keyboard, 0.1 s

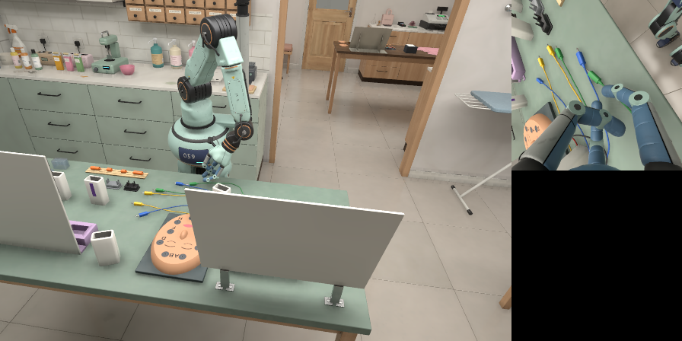R -182 709 1058, -62 77 -15, 75 64 17, 26, tips 0 29 102, 15 8 146, -15 9 147. Base. Camera 755, 2 54 84, 100 -4 0

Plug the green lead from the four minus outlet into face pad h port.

> a1 f3 x1
